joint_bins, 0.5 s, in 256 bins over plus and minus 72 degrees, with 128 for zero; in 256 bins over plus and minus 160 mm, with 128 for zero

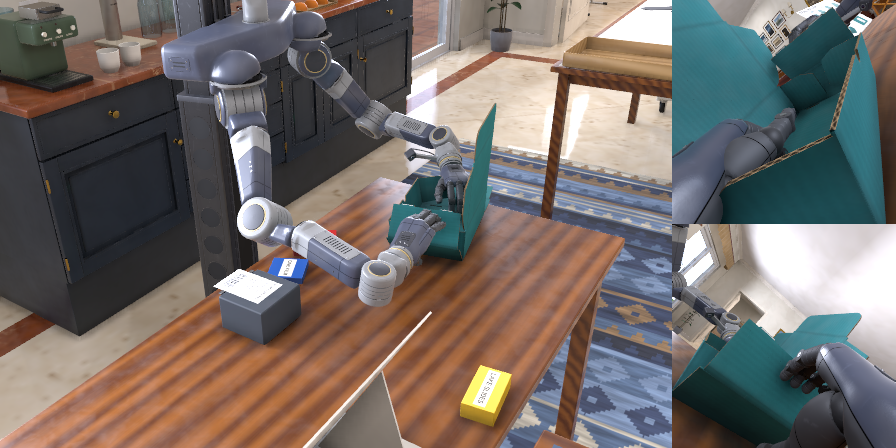R joints 51 55 -50 36 128 -103 -103, 527 -279 837, 19 78 -59, 5 59 80, 69, tips 15 5 124, 21 88 125, 4 88 125, -12 89 122, -28 91 109. L joints 40 44 -75 78 95 -41 -57, 541 -3 765, 18 -48 -86, -39 77 -51, 0, tips 60 -93 84, 23 -58 116, 5 -65 122, -12 -57 116, -31 -56 103. Torso joints 460. Base. Camera 820 -1569 1596, -31 82 -48, 94 34 -3

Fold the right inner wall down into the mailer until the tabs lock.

128 117 128 152 124 143 138 182 128 128 128 128 128 128 128 128 128 128 128 128 128 128 128 128 128 128 128 128 128 128 0 128 128 128 128 128 128 128 128 128 128 128 128 128 128 128 128 128 128 128
